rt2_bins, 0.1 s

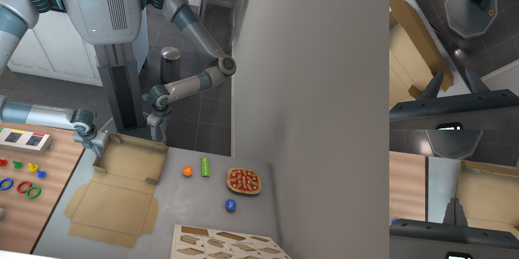R 489 -171 847, 0 0 -100, 47 88 0, 2. L 483 125 903, 2 -3 -100, -66 75 -4, 70. Base. Camera 1060 -6 1757, -52 29 -80, 34 93 12

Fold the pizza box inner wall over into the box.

0 128 128 128 128 128 128 255 133 130 124 122 124 104 109 128 128 128
